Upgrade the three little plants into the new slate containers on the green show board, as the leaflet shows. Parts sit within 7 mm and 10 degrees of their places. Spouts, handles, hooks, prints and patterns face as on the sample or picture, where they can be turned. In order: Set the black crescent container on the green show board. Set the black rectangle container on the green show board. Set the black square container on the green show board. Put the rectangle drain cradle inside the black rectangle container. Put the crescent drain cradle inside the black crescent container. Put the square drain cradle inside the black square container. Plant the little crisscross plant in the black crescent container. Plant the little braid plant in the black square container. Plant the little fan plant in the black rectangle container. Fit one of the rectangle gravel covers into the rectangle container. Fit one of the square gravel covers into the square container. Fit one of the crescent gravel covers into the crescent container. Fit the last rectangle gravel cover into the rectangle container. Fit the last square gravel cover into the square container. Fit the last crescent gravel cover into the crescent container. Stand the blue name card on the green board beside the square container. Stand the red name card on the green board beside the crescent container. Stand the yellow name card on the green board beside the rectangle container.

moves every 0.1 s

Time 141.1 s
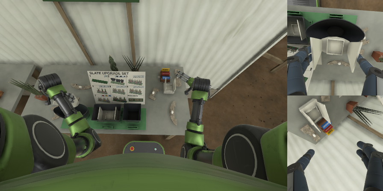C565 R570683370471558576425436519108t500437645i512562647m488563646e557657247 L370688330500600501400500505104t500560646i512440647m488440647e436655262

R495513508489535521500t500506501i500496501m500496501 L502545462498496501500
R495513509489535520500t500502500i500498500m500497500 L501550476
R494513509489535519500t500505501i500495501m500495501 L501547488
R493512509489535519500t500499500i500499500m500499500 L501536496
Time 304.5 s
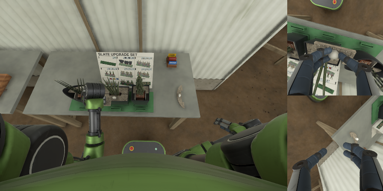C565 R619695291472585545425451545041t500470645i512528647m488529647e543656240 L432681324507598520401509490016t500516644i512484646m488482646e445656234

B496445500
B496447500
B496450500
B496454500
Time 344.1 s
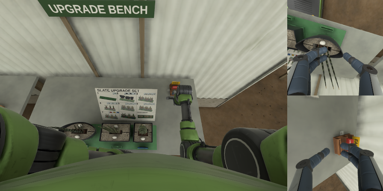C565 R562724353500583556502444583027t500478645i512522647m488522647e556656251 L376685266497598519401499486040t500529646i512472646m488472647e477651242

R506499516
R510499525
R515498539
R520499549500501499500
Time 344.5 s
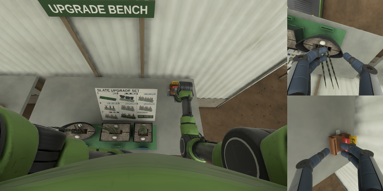C565 R564724361500583556502444583027t500478645i512522647m488522647e557656259 L376685266497598519401499486040t500529646i512472646m488472647e477651242

R521499552
R519501547501501499500
R513504532
R507507516
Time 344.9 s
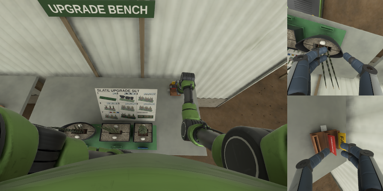C565 R571724377501583556502444583027t500478645i512522647m488522647e560651276 L376685265497598519401499486040t500529646i512472646m488472647e477651241

R502506504
R501503500
hold
hold
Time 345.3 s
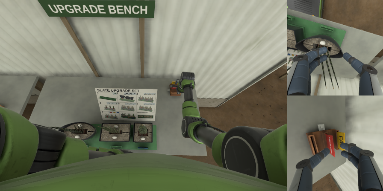C565 R572726379502583556502444583027t500478645i512522647m488522647e560651278 L376685266497598519401499486040t500529646i512472646m488472647e477651242

hold
R500503500
R500507500500499500500
R500513500
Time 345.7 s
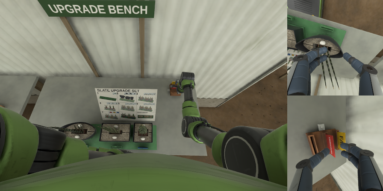C565 R572727379502583556502444583027t500478645i512522647m488522647e560650279 L376685266497598519401499486040t500529646i512472646m488472647e477651242

R500517500
R500517501
R500516500
R500512500
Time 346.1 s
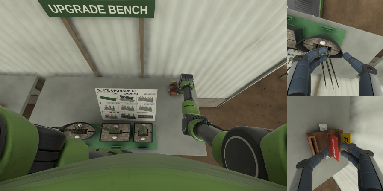C565 R572733379501583556502444583027t500478645i512522647m488522647e561649281 L376685266497598519401499486040t500529646i512472646m488472647e477651242

R500508499
hold
hold
hold
Rt500502501i500498501m500498501
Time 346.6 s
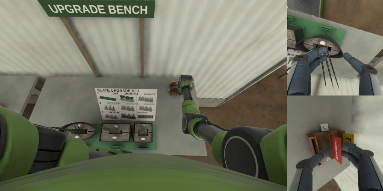C565 R572735379501583556502444583027t500478645i512522647m488522647e561649282 L376685266497598519401499486040t500529646i512472646m488472647e477651242

Rt500505499
Rt500506498
Rt500506498i500497500m500497500
Rt500506498i500497500m500496500
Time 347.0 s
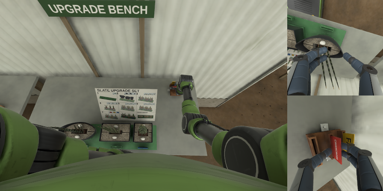C565 R572735379501583556502444583018t500484644i512519648m488520648e561649282 L376685266497598519401499486040t500529646i512472646m488472647e477651242

Rt500506498i500497500
Rt500506497i500497499m500496499
Rt500506498i500496500m500496499
Rt500506497i500496499m500496499
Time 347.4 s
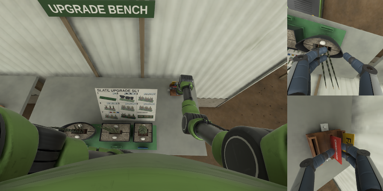C565 R572735379501583556502444583007t500491641i512515647m488515647e561649282 L376685266497598519401499486040t500529646i512472646m488472647e477651242

Rt500506497
Rt500505497
Rt500504499
Rt500504499
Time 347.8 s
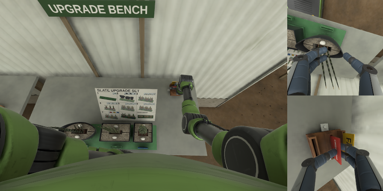C565 R572735379501583556502444583000t500497638i512514647m488513647e561649282 L376685266497598519401499486040t500529646i512472646m488472647e477651242

hold
R500497499t500504498i500499500
R500494499t500505498i500498500m500498499
R500486499t500505497i500497500
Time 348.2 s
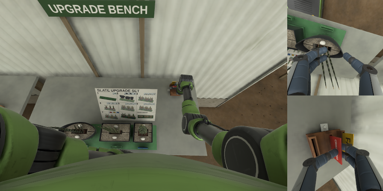C565 R572734379501583556502444583000t500500638i512514647m488514647e561649282 L376685265497598519401499486040t500529646i512472646m488472647e477651242

R501476499t500505497m500497499
R510468493t500505497i500496499
R526464481500501501500m500496498
R543464468501503501500
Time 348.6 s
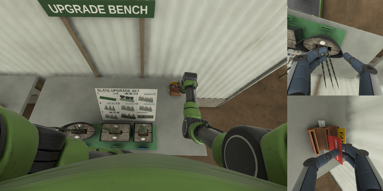C565 R577724376501583556502444583000t500501637i512514648m488514647e561651277 L376685265497598519401499486040t500529646i512472646m488472647e477651242

R554466459501504501500
R559469454502504501500
R560471452502504501500
R560473451503505501500
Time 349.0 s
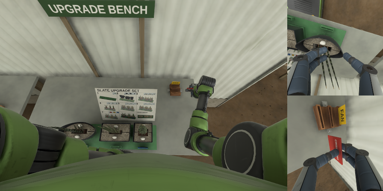C565 R596713361502582558507442581000t500501637i512514648m488514647e563654265 L376685266497598519401499486040t500529646i512472646m488472647e477651242

R559474450503505501500
R559474449504505500500
R558474449504505500500
R558474447504506499500
